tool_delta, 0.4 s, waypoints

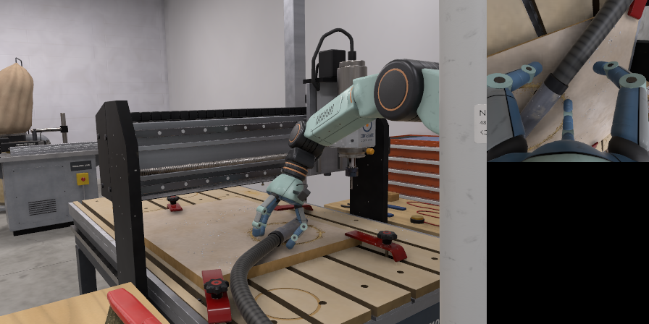R 54 302 937, -41 89 -22, -90 -35 26, 87, tips 0 -52 146, 45 26 147, -43 25 147. Camera 359, 0 13 99, 100 3 0

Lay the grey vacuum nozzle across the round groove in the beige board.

R501491498500500500508t500489500i500500500m500501500
